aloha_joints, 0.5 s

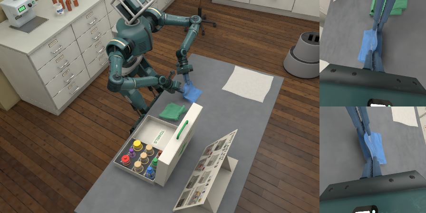R joints 101 60 -122 122 -124 29 -17, 472 -151 62, 50 48 -72, 83 -2 56, 4. L joints 85 24 -103 110 -138 47 7, 470 -66 63, 48 -53 -70, -83 0 -56, 5. Torso joints 327. Base. Camera 1055 -1300 1343, -38 56 -74, 87 49 -8
[1.492, 0.416, -1.790, 1.926, -2.402, 0.819, 0.116, 0.04, 1.766, 1.040, -2.124, 2.127, -2.159, 0.498, -0.290, 0.03, 0.327, 0.000, 0.000, 0.000]

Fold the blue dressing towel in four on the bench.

[1.429, 0.422, -1.810, 2.020, -2.580, 0.893, 0.227, 0.06, 1.647, 1.114, -2.076, 2.226, -2.401, 0.534, -0.162, 0.00, 0.326, 0.000, 0.000, 0.000]
